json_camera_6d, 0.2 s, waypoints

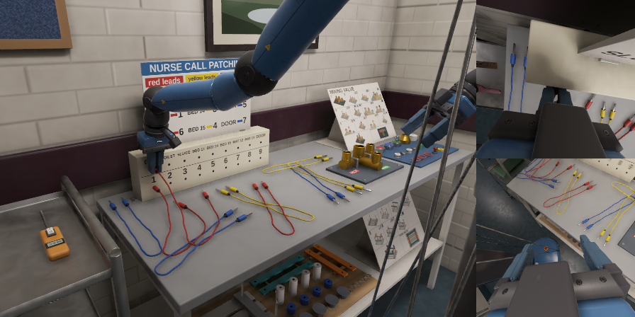R 444 -59 819, -68 67 29, 5 -35 94, 94. L -255 29 1011, -16 84 51, 79 -21 58, 13. Base. Camera 1269, 0 -94 -35
{"right": {"position": [0.444, -0.059, 0.819], "rotation": [-0.730, -0.654, -0.199, 0.054, -0.345, 0.937], "gripper": 0.094}, "left": {"position": [-0.255, 0.029, 1.011], "rotation": [-0.592, -0.496, 0.635, 0.791, -0.206, 0.576], "gripper": 0.013}, "base": [0.000, 0.000, 0.000]}

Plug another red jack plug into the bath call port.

{"right": {"position": [0.444, -0.059, 0.819], "rotation": [-0.730, -0.654, -0.198, 0.054, -0.345, 0.937], "gripper": 0.094}, "left": {"position": [-0.254, 0.029, 1.011], "rotation": [-0.591, -0.497, 0.635, 0.792, -0.207, 0.574], "gripper": 0.027}, "base": [0.000, 0.000, 0.000]}
